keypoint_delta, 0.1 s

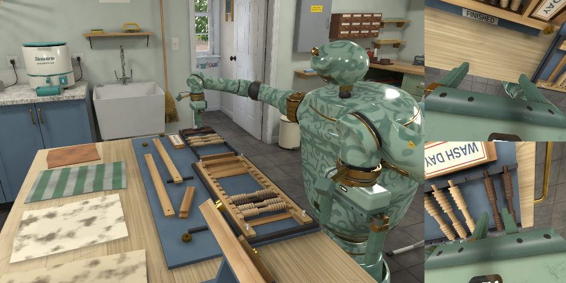R -76 470 1432, 0 100 1, -33 -1 95, 30. L 245 380 477, 0 100 1, -33 0 95, 110. Base. Camera 1420, 0 37 93, 100 1 0

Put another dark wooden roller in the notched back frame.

R500520499 B500500500
